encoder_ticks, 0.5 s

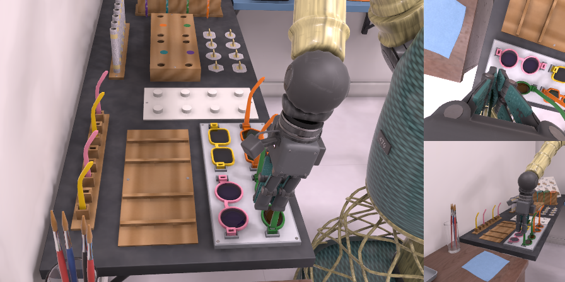R joints 145 -1 62 110 -46 -56 85, 513 224 96, 14 0 -99, 0 -100 0, 4. Torso joints 422. Camera 695 738 640, -11 -77 -63, -99 9 6
3697,2040,2753,3301,1524,1411,3010,4,422

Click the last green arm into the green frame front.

3691,2033,2746,3306,1516,1422,3016,0,421
